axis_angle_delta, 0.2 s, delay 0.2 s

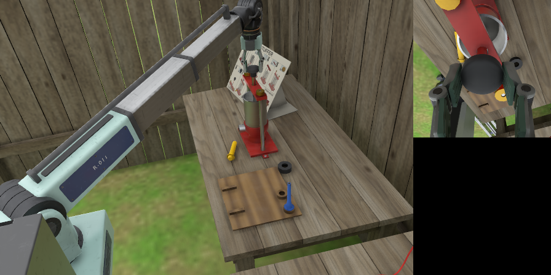R 668 -692 338, 0 0 -100, -41 -91 0, 46. Base. Camera -570 -367 936, 82 -7 -57, -17 -98 -13

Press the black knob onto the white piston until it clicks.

position: -0.1 0.1 0.4; rotation: -0.42 -0.89 0.18 0.1; gripper: 3.7
base: 0.0 0.0 0.0
